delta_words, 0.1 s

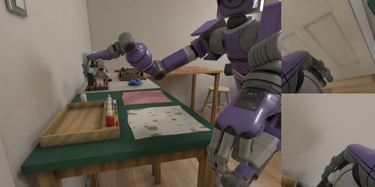R -231 102 713, -39 92 5, -92 -40 6, 22, tips 15 29 125, 24 66 126, 6 65 125, -10 42 56. L 163 206 254, 0 100 0, 81 0 59, 43, tips 15 -18 124, 24 -76 125, 6 -76 125, -10 -41 66. Base. Camera 259, -1 26 96, 100 3 0

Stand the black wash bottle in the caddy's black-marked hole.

R right 36 near 30 ccw 9 tipright 2 close 15t502512497i499495499m500496499r500501500 L right 0 close 1t500500500r500500500
